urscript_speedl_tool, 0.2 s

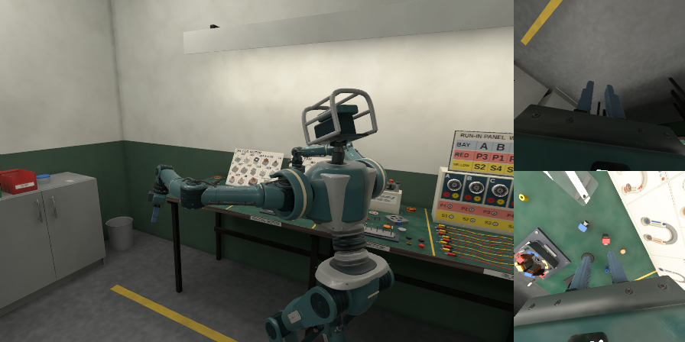R 253 485 1664, -1 100 1, 75 0 66, 31. L -431 482 1106, -26 96 -4, 27 3 -96, 22. Base. Camera 611, 0 23 97, 100 -2 0

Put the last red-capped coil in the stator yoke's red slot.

speedl(in_tool([0.014, 0.049, 0.018, 0.00, -0.01, 0.69]), a=5) # right
rq_move(184) # right
speedl(in_tool([0.000, 0.000, 0.000, 0.00, 0.00, 0.00]), a=5) # left
rq_move(204) # left
set_base([0.000, 0.000, 0.00])
